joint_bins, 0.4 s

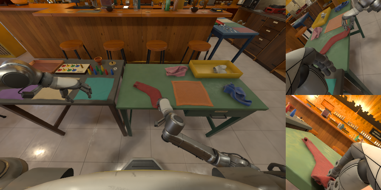R joints 7 33 -55 126 -34 -65 67, 513 -114 844, 51 7 -86, 85 11 51, 0, tips 16 37 136, 24 53 135, 7 54 136, -11 51 132. L joints 47 105 -55 138 107 -37 -20, 452 341 1003, 0 1 -100, -50 87 0, 71, tips 12 -8 134, 25 -94 136, 6 -95 135, -12 -95 131. Torso joints 720. Base. Head 0 50. Camera 130 1 1415, 64 0 -77, 0 -100 0

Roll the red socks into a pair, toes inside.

159 124 137 141 207 70 102 0 128 127 127 128 128 128 128 128 128 128 128 128 128 128 128 128 128 128 128 174 128 128 128 128 128 128 128 128 128 128 128 128 129 128 128 128 128 128
